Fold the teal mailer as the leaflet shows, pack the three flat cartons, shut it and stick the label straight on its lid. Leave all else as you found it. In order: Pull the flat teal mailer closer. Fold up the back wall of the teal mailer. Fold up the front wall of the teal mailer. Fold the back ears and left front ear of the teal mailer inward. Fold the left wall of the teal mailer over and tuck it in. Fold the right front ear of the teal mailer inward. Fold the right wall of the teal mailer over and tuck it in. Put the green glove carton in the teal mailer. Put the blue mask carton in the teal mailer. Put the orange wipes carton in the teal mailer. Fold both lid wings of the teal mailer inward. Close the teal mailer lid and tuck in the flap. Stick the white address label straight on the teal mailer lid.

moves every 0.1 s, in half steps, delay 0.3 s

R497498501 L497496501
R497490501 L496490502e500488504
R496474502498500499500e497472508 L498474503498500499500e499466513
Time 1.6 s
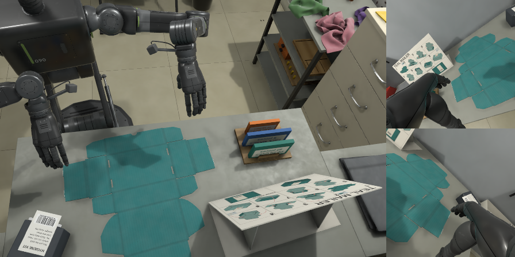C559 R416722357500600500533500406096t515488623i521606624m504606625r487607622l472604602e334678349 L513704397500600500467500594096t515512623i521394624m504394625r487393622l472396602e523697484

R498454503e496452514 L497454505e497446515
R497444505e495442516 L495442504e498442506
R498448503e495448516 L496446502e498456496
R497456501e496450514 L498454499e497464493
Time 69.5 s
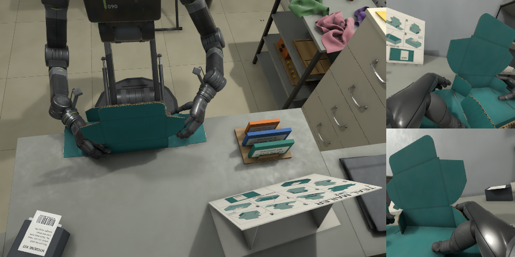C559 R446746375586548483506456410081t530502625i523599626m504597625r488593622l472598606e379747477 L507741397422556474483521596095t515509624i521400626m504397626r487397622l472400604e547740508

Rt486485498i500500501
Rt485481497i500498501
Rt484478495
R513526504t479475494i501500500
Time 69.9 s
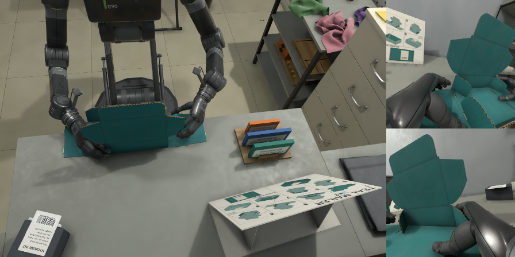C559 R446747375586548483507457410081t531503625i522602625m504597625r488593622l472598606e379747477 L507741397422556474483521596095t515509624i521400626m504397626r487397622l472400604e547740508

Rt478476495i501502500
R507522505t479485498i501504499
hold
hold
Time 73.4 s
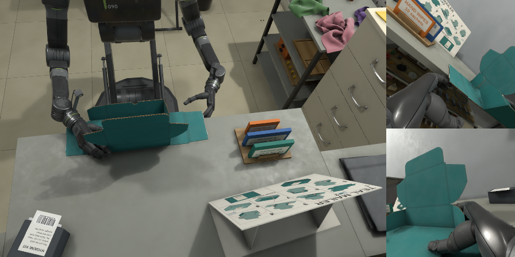C559 R447747376587546482509451413090t539500624i524613621m504597625r488593622l472598606e380747477 L524758422416514448447500585076t515499624i521408626m504408626r488407622l472406607e525744540

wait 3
Rt468493499i496488505
hold
hold
Rt468492499
Rt468491498
Rt468489498
hold
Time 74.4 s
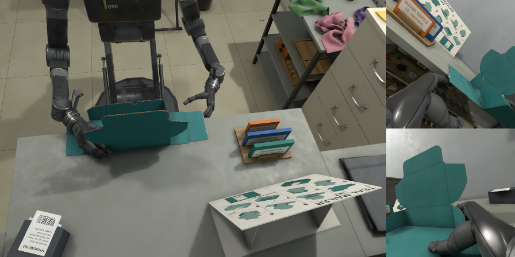C559 R447747376587546482509450414087t538499623i520605624m504597625r488593622l472598606e380747477 L524758422416514448447500585076t515499624i521408626m504408626r488407622l472406607e525744540

hold
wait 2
L502484498500502500500
L504468499
L504460499500504500500
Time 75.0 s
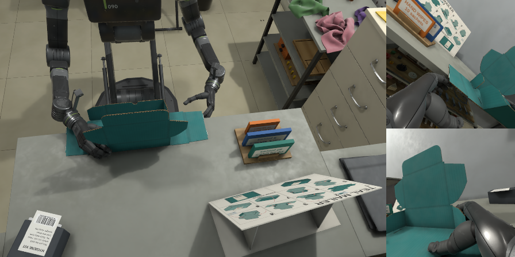C559 R447747375587546482508450414087t537498623i520603625m504597625r488593622l472598606e380747477 L524758422416514448447500585076t515499624i521408626m504408626r488407622l472406607e525744540

L500460498500506498500
L498454498499514496500m500499500
L496448497497522491500
L495444495494532489500i501500500
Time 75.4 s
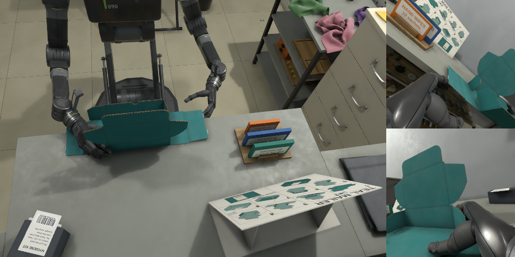C559 R447747375587546482508450414087t537498623i520603625m504597625r488593622l472598606e380747477 L525753423415514449449500586075t515499624i521408626m504408626r488407622l472406607e528743541

L489440494490536484500i501500500
L482442489487534482500
L474448484485530477500
L467454478484530477500i501501500
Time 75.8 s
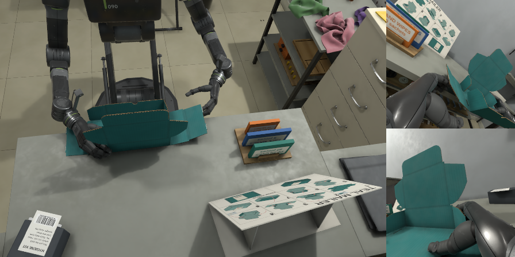C559 R447747375587546482508450414087t537498623i520603625m504597625r488593622l472598606e380747477 L524743423410517461461504592076t515499624i520407625m504408626r488407622l472406607e537740538

L460460475482528477500
L451466476473520477500i501500500
L442474480469510477500
L436482481465504478500
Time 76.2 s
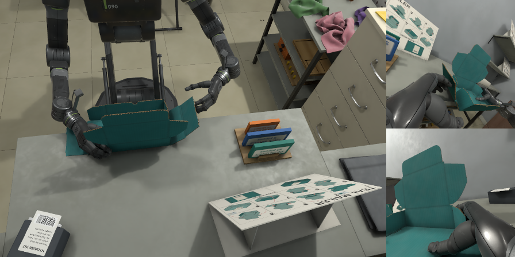C559 R447747375587546482508450414087t537498623i520603625m504597625r488593622l472598606e380747477 L518732421406530482487519597076t515499624i521408625m504408626r488407622l472406607e548738526

L434490483465500480500i501499500
L439496486464496482500
L445502491464490484500
L449508492464486484500
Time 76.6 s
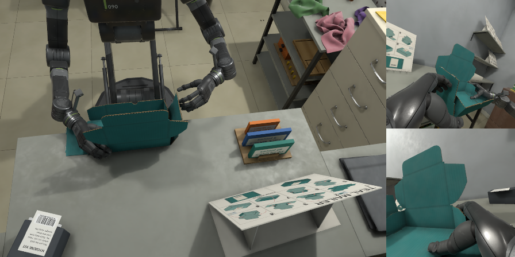C559 R447747375587546482508450414087t537498623i520603625m504597625r488593622l472598606e380747477 L507728418410540481498541591076t515499624i521408625m504408626r488407622l472406607e544741522

L449514490466486484500
L451514476472492483500i499500500
L458514461483500481500
L464512449500504478500
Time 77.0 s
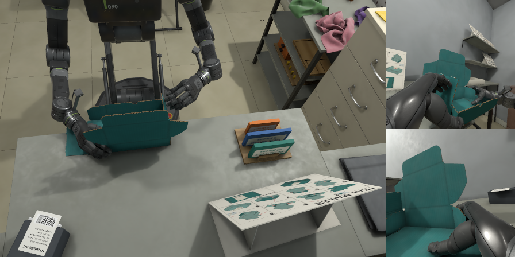C559 R447747375587546482508450414087t537498623i520603625m504597625r488593622l472598606e380747477 L496728416417543464498563578076t515499624i522407625m504408626r488407622l472406607e531746524

L471510453512504478500
L485506469511502484500
Lm500501500
hold
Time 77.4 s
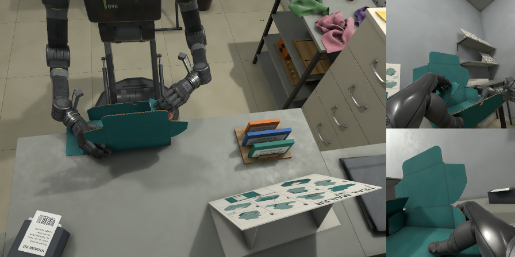C559 R447747375587546482508451413087t537498624i520603625m504597625r488593622l472598606e380747477 L489731409423548458505570571077t515499624i521407625m504407625r488407622l472406607e529747519

Lt498497501m500501500
hold
Lt498496501
Lm500502500
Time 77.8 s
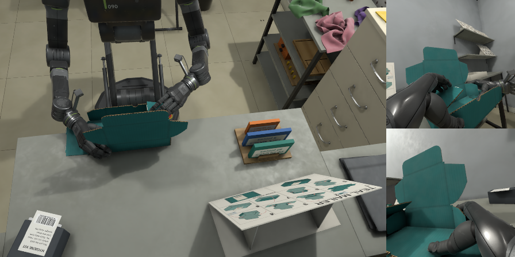C559 R447747375587546482508450414087t537498624i520603625m504597625r488593622l472598606e380747477 L487731406427556461511566574079t516501624i521407625m504407625r488407622l472406607e532747514

Lt499496500i500502500l500505502
L497502495504500499500t499493500i500504500r500501500
L489504490512498488500
L484506485522496477500t500493500i500504500m500504500l500503500
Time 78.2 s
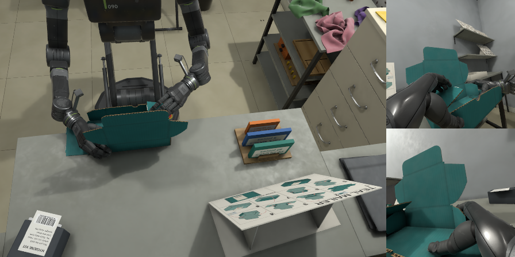C559 R447747375587546482508451413087t537498624i520603625m504597625r488593622l472598606e380747477 L488731406427556461511566574078t516500625i521407625m504407625r488407622l472406607e532747514

L483508481527494470500t500493500i500503500l500503500
L485510481526494468500t500493500i500503500m500503500l500503500
L486512486524496465500t499495500m500503500l500502500
L490516488522496463500t499496500m500501500
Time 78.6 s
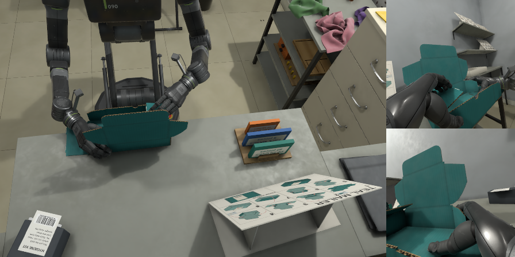C559 R447747375587546482508450414087t537498624i520603625m504597625r488593622l472598606e380747477 L486733405434567466516557580070t516496625i521412625m504410625r488407622l473413609e534746508

L494518489522498463500t499497500
L495518491520498463500t498499500i500499500
L499518492518500462500
L503518496516506464500e502486452
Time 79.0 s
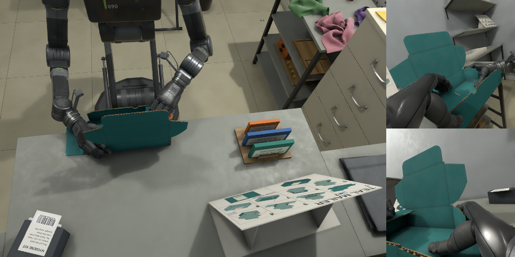C559 R447747375587546482508450414087t537498624i520603625m504597625r488593622l472598606e380747477 L484735404453585476525539589067t517495624i521414625m504413625r488407622l473415609e534744497

L508520503514516466500t497499500i500499500
L513520510511526469500
L518520513508530473500r499500500
L520518515506532477500t499500500
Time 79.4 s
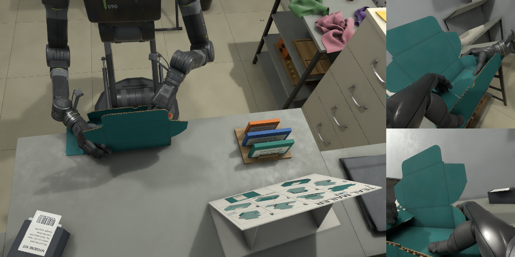C559 R447747375587546482508450414087t537498624i520603625m504597625r488593622l472598606e380747477 L485738403476596486534522591068t518496624i521413625m504412625r488407622l473415609e535741487

L522516512505536481500t499499500i500501500m500501500l500503500
L523512506504538488500t499503500i500495500m500496500r500501500l500494499
L526508500503540496500t499504500m500495500r501502500l500492498
L525504498502538500500m500495500
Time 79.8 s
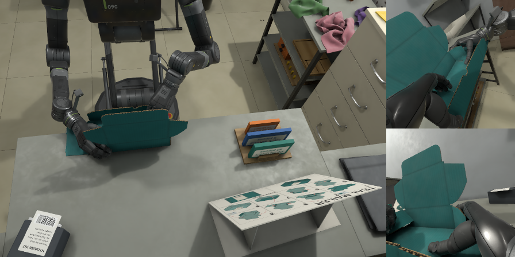C559 R447747375587546482508450413087t537498624i520603625m504597625r488593622l472598606e380747477 L488741406492599492555511583067t516495624i521413625m504412625r487406621l472412609e542737484

L517502497502526502500r500504501l500499500
hold
Lm500501500r500505501l499499500
R500500498500500500500 L500500498500500500500r500506500
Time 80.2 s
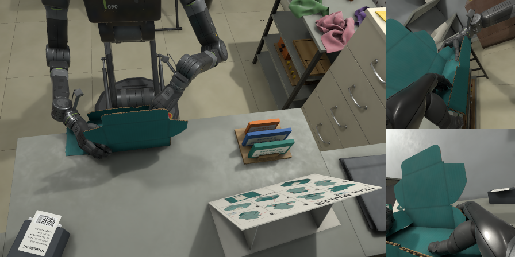C559 R447747375587546482508450414087t537498624i520603625m504597625r488593622l472598606e380747477 L493742407494600494575508565076t515499624i521408625m504407625r488404621l473407608e548733482

hold
Lr500507500
hold
Rt474502499
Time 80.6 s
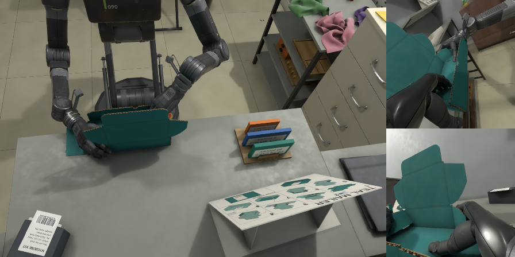C559 R448746376588545483507453412088t531497624i520602625m504597625r488593622l472598606e380747477 L493742407494600494577509564076t515499624i521408625m504407625r488405621l472406607e548733482

R498514498t472502498 Lr500506501
R500522498 L508500499502512500500
R503530496495498507500t472499498 L518500499502526500500
R503532496t471497498 L526500490500536498500
Rt471495498 L526502476498540498500r500506500
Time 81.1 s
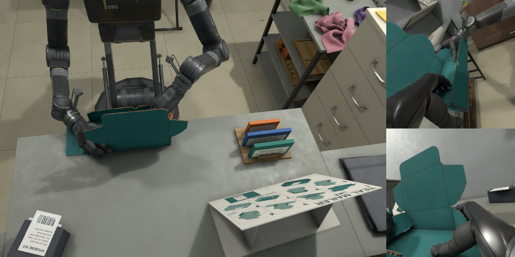C559 R448745376588544483507453412087t529497624i519602625m504597625r488593622l472598606e380747477 L493742407494600494577509563076t515499624i521408625m504407625r488407621l472406608e548732482

R505528497493500507500 L522502463496542497500
R505528497 L519504457495540495500
L512508453489536490500r499503500
L506512450485530483500
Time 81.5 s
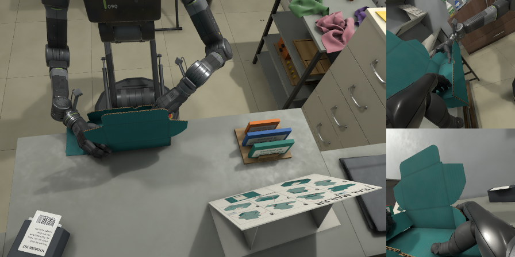C559 R447746376588545484508453412086t531500624i520603625m504597625r488593622l472598606e380747477 L496742405494600495589508545076t515499624i521408625m504407625r488408622l472406608e551729478

Rt467496498 L502512464486518486500r499501501
Rt465492497 L501506480
Rt465488496 Lr500497500
Rt464484494 Lr500497499
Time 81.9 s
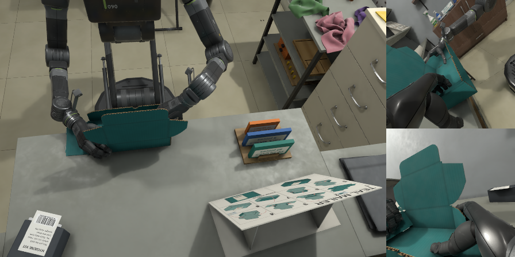C559 R447746376588545484508453412085t532500624i520603625m504597625r488593622l472598606e380747477 L499743397498599489598504521077t515499624i521407625m504407625r488411621l472407608e549724470

Rt465483493 Lr500497499
Rt466486494 Li500502500
Rt466491496 Lm499501500
Rt465496496 Lt502488500i500499500m500499500r500512500
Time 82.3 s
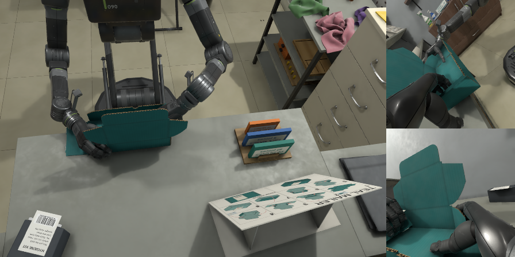C559 R447746375588545484508453412085t532499625i520602625m504597625r488593622l472598606e380747476 L499743395501599486598501518077t515499624i521406625m504407625r487409622l472407608e549723468

Rt466498497 Lt504473500r499513501
Rt467501497 Lt503473500r498515499
Lt504469495i500511500m500513500r501502500
Rt467499498 L503502496t504471493i501515501m499510502r501512500
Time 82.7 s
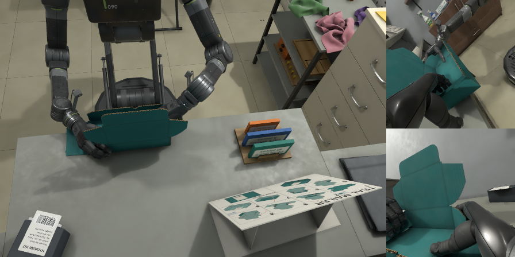C559 R447746375588545484508453412085t532499625i520601625m504597625r488593622l472598606e380747476 L499743395501599486598502518075t515496625i521406625m504407625r487410621l472407608e549723468

Rt466496498 Lt504473491i503510502m499513499r499507502
Rt466493498 Lt503474489i503515499m499515497
Rt465489496 Lt503473488i503516499m500515497r499504501
Lt502474487i501515498m500514496r500504501
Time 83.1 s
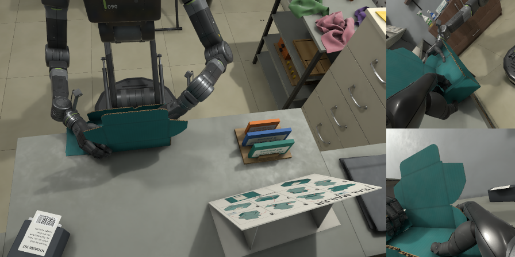C559 R447746376588545484508453412085t532500624i520603625m504597625r488593622l472598606e380747477 L500744395501599486598501518029t520460622i522416626m504416626r487420622l472407608e549723468

Lt501473487i500515498m501514496r500505501
Lt499473487i498514498m501514496
Lt498473486m501514495r500505501
hold
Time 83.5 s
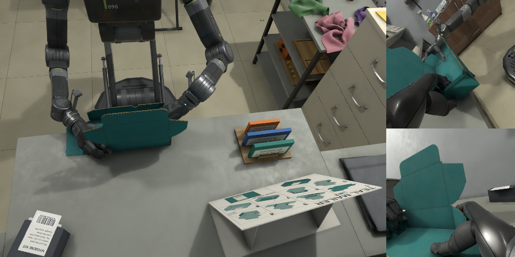C559 R447746375588545484508453412086t532499624i520602625m504597625r488593622l472598606e380747476 L500744395501599486598501518019t520456622i526422626m503423625r485423624l472407608e549723468

hold
Li499509498m501512496r500503500
Li499509498m501512496
Li499509498m501513495
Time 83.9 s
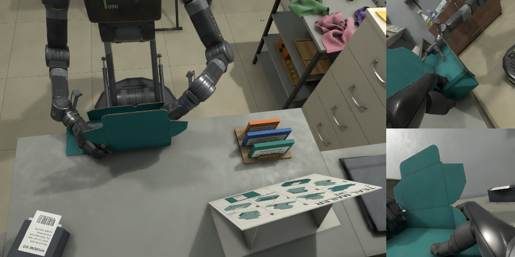C559 R448746375588545484508453412086t531499624i520602625m504597625r488593622l472598606e380747476 L501744395502599486598501518010t519454622i525429626m503430623r486428626l472407608e549723469

L488500496499502504500m501513494
L492500497499500508500i500507498m501513494
L494502497497500516500i499508498
L496502497496500524500
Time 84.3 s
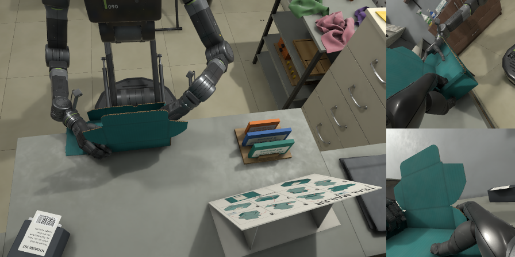C559 R447746375588545484508453412086t531499624i520602625m504597625r488593622l472598606e380747476 L501744395502599486598501518004t518453622i524434625m504434622r486430625l472407608e549723469

L496500497495500530500
L496500497495500532500
L496500497495500530500
L495500495495500528500
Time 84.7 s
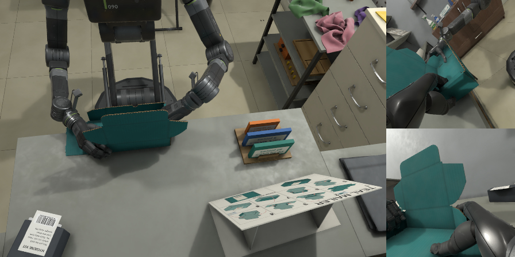C559 R447746375588545484508453412086t531499624i520602625m504597625r488593622l472598606e380747476 L501744395493599485598510518004t518453622i524434625m504434622r486430625l472407608e550724471

L495498495496500526500
L493498495494500521500
L493498495495500515500
hold
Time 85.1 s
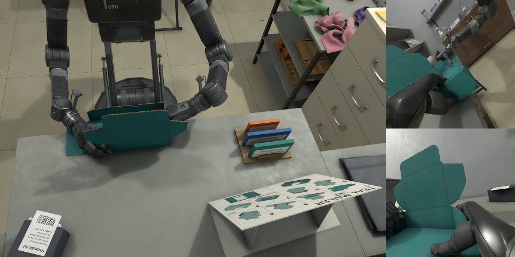C559 R447746375588545484508453412086t531499624i520602625m504597625r488593622l472598606e380747477 L501744395473594482594530517004t517452621i524434625m504433623r486430625l472407608e549729476

hold
L493498495497500504500t501480489i499506499m500509496r501506499l501501500
L490498496488496500500t498506501i497500500m500497502r502506496l501506501
L490498496477492494500t499502501i497502500m500498502l501511501
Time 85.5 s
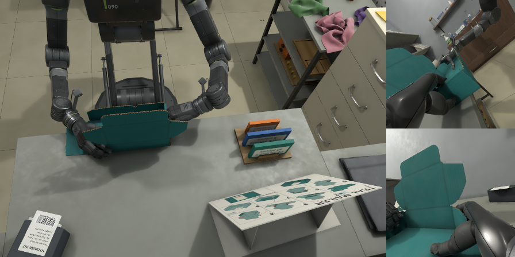C559 R447746375588545484508453412086t531499624i520602625m504597625r488593622l472598606e380747477 L501744395467592480591537517005t517453622i524434625m504433623r486430625l472407608e549730477

L491502494470490487500t499500500r501502497l500498499
L493504493468488483500r500503498l500496499
L495506491469490481500l500498500
L496506489471490481500r500503499l500501500
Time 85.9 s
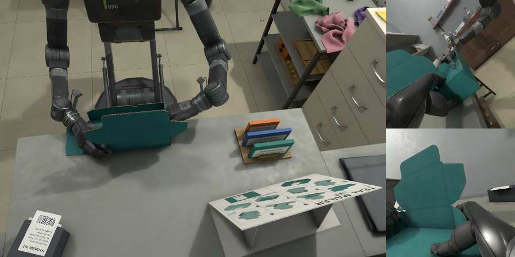C559 R447746375588545484508453412086t531499624i520602625m504597625r488593622l472598606e380747477 L501744395470591473592535517010t517458623i522435625m504432624r487433623l473415610e549731480

L496508487473492481500r500502499
L496510489475492482500m500501500
L496510489472494485500l500501500
L495512491472494487500r500501500e484520534
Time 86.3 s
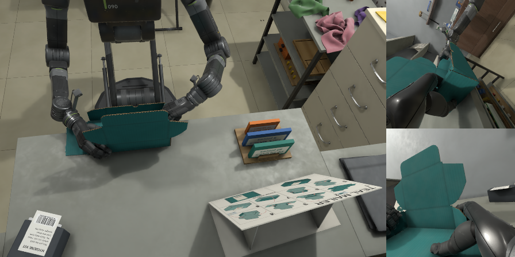C559 R447746375588545484507453412086t531499624i520602625m504597625r488593622l472598606e380747477 L500745393484587453595526517010t517459623i521436625m504431625r487433622l472413610e549733486

L497514491475494492500t499495499
L497516491479496492500i500501500
L497520493485498493500r500502499
L497528493489498494500
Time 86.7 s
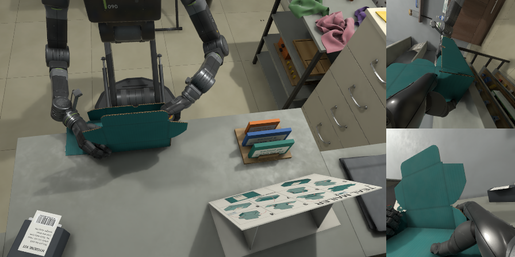C559 R447746375588545484507453412086t531499624i520602625m504597625r488593622l472598606e380747477 L501746392496577437597519517010t516459623i521436625m504432625r487433622l472413609e548736492

L497532493490498496500t499494498i500501500m500501500
L499534494491498494500r500501500
hold
hold
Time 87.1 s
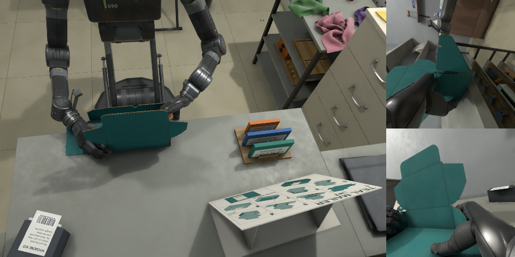C559 R447746375588545483507453412085t531499624i519602625m504597625r488593622l472598606e380747476 L501745391499571429597519518010t516459624i521437625m504432625r487433622l472413609e547738495

hold
L496522489491504494500
L494510485t499504501i500494501m500495501r500496500l500499500
L494502485491504494500t499523502i500482502m500484501r500486501l501499500
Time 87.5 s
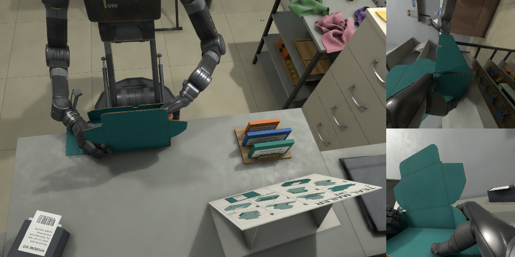C559 R447746376588545483507453412085t531500624i520602625m504597625r488593622l472598606e380747476 L501745391500570429596519519009t516459624i521437625m504433625r487432622l472413609e546738495

L496498487492502497500t499530501i500475500m500483500r500479500l501497500
Rt472498499 L497494491502502498500t500531499i500480499m500483499
Rt467497498 L499492496512502500500r500490499l500497499
Rt465498497 L500490498524504504500t500509499m500495500l499497499
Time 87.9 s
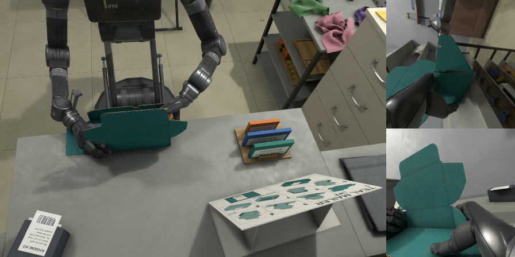C559 R447746375588545484508453412085t532499624i520602625m504597625r488593622l472598606e380747476 L500745389499569428597518515043t515478626i521420626m504419626r487419623l473411609e547738494

Rt465495497 L502494500534506505500
Rt465494497 L502496500538506502500l500499500
Rt465492497 L500498500541506499500
Rt465490496 L498500502541506497500e495476442
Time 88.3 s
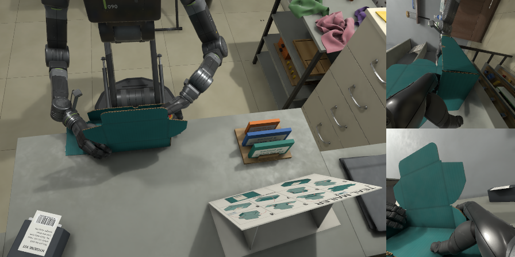C559 R447746376588545484508453412084t532501624i520602625m504597625r488593622l472598606e380747477 L500743389496579438597517515072t515497624i521410625m504410625r487410622l472407608e548735488

Rt465488495 L495502503541504497500
L489506504539502494500
L481506505538500492500
L477506506536498492500
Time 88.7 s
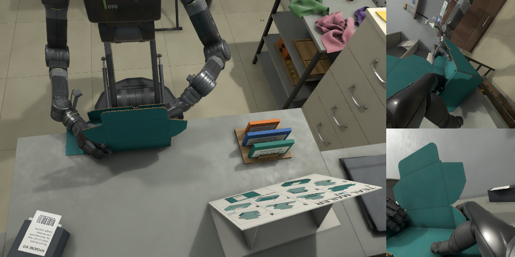C559 R447746375588545484508453412084t532500625i520601625m504597625r488593622l472598606e380747477 L499744391495591459598512515072t515497624i521410625m504410625r487409622l473408608e549730479

L477508506534496491500
L479510505532496493500
L481512505527498494500
L491516503517500497500
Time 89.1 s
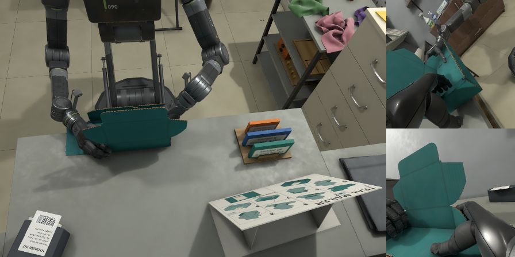C559 R447746375588545484508453412085t531499624i520601625m504597625r488593622l472598606e380747476 L496745394500599484598503518072t515497624i521410625m504410625r487409622l473408608e546726469

L498520500
L505522497
Rt470497498 L507526497
Rt466497497 L507526497
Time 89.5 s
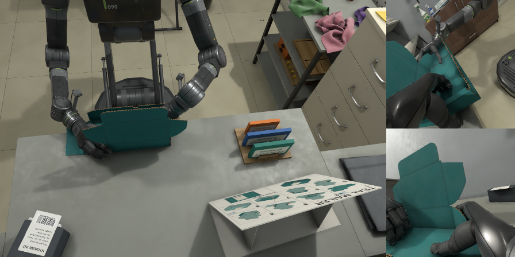C559 R447746375588545484508453412085t531499624i520601625m504597625r488593622l472598606e380747477 L493747396504600499598496519072t515497624i521410625m504410625r487409622l473408608e542724464

Rt466498497
Rt466496497 Li499500501
Rt466493497
Rt465490496 L504524499
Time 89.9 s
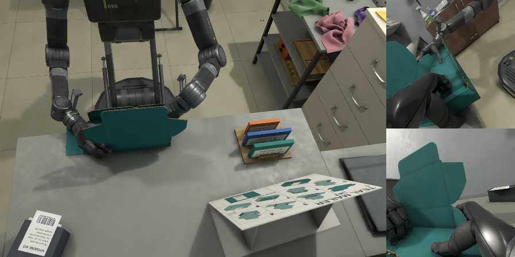C559 R447746376588545484508453412083t531501624i520602625m504597625r488593622l472598606e380747477 L493748396501600498598499519072t515497624i521410625m504410625r487409622l473408608e542724464

R507518497501502508500t488493500i500499500
R510504502516504511500t500501500i500501500 Lm499500501
R506490503522506512500t500499500m500501500r500501500
R489476502521504508500t501497499i500502499m500502500r500502500l500502499 Lm499499501
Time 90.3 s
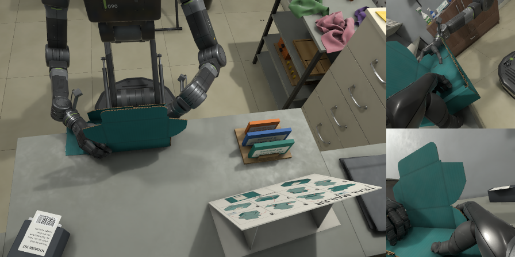C559 R447746376587546484508454411083t531501624i520602625m504597625r488593622l472598606e379747476 L493748396500600498598500518072t515497624i521410625m504410625r487409622l473408608e542725464

R462472496512500504500t501497500i500502500m500503500r500503500
R435480491500492502500t501496500i500503499m500504500r500504500l500503498
R412488494498494502500t495493500i501503499r500507500l500503498
R398492505508504503500t490494500i501500500r500507500
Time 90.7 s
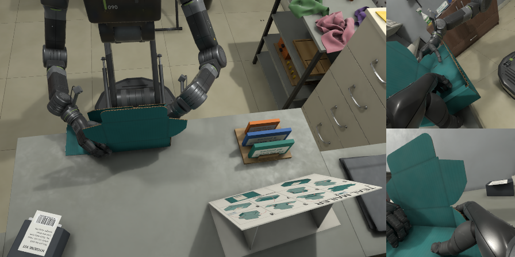C559 R445743377585552490508468406087t531499624i520603625m504599625r488595622l472599605e376745475 L493748395500600498598500518072t515497624i522410626m504410625r487409622l473408608e542725465

R399494524516516503500t488496500i501498501 Li498500500
R408496542520526503500t490498500i500497501e454494569 Lm499499502
R433498562518532503500i500497501e480506596
R466498582510538502500t496500500e519518621 Lm499499502
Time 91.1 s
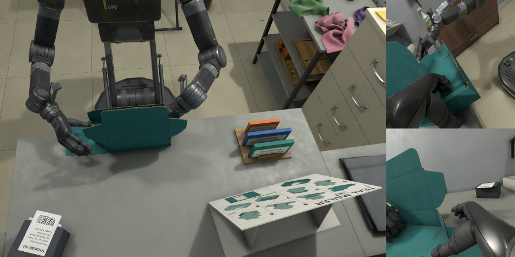C559 R426741378584554490507472404096t522492624i521605624m504602625r488603622l473599605e363741478 L493748395500600498598500518072t515497624i521410626m504410625r487409622l473408608e542725465

R507502570504532501500r499500500
R545506536500520500500 Li499499500m499498501
R559508483500510500500
R552508444
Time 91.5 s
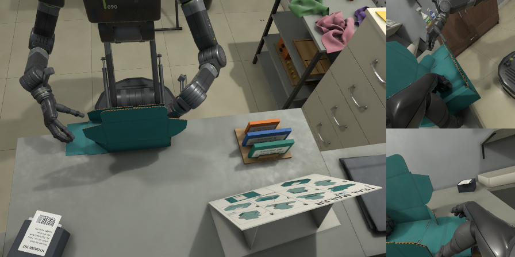C559 R417741391579556477487479403096t516491624i521602625m504602625r488603622l473599605e361743494 L493748396501600498598500518072t515497624i521410626m504411625r487409622l473408608e542725465

R544504428 Lm499498502
R551504433500496500500
R561502459500488500500
R567502489500478500500
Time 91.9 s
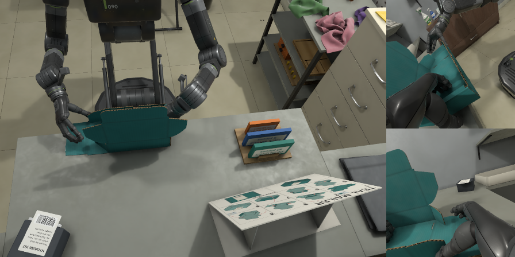C559 R427742385578556472480479404096t515490624i521602625m504602625r487603622l473599605e376748492 L493748396500600498598500518072t515497624i521410625m504410625r487409622l473408608e542725465

R563500512500470500500t500502501
R556502527500464500500
R552502529500466500500t502500500
R557502524500474500500t502498500 Li500499500
